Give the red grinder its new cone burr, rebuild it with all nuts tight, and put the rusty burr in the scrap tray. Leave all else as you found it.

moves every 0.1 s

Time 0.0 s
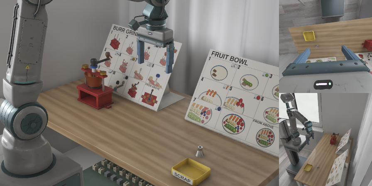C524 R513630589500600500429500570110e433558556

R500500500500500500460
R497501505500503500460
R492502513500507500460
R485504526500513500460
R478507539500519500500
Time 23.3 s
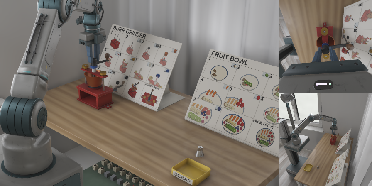C524 R453666699500600500566500575025e433587616

R500500499500500500500
hold
R500500499500496500491
R500500499500476500500
R500500499500454500500
R500499500500443500500
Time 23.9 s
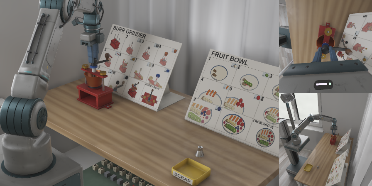C524 R453666699500600500537500593025e435587616

R500499500500441500500
R500499500500442500500
R500499500500442500500
R500499500500441500500
R500499500500441500500
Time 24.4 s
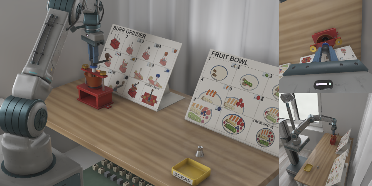C524 R453666699500600500433500574025e441588614

R500499501500442500500
R500499501500442500500
R500499501500441500500
R500499501500441500500e515505497
R500499501500442500500
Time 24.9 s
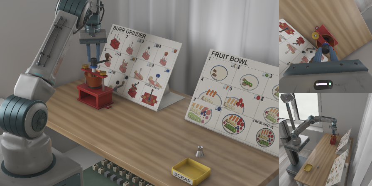C524 R453666699500600500403500474025e448590613

R500499501501442500500
R499498501501441500500
R499498501500441500500
R499498501501442500500
R499498501501442500500
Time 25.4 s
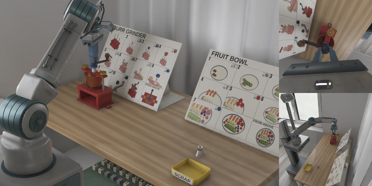C524 R453665699500600500479500402025e455593612

R499498500500441500500e513509499
R499498500501441500500
R499498500501441500500
R499498500500446500500
R499499500500466500500
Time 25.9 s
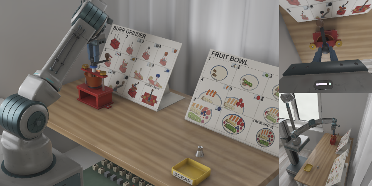C524 R453665700500600500577500436025e461597612

hold
hold
hold
R499490500
R501481497500501500500
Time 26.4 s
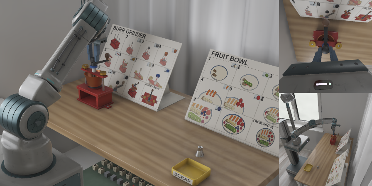C524 R453664700500600500583500444025e461597612

R512479485500511500500
R524484472500521501500
R534492461500526501500
R537502456500528500500e515478460
R537510455500530500500e513481461
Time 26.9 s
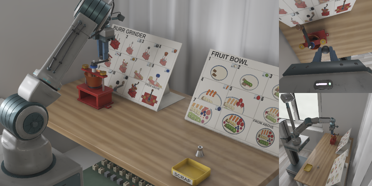C524 R466658684500600501557500418025e466586597

R537516456499532500500e509483466
R534524459499534500500
R531532463500535500500
R528540468500536500500
R524546473500536500500
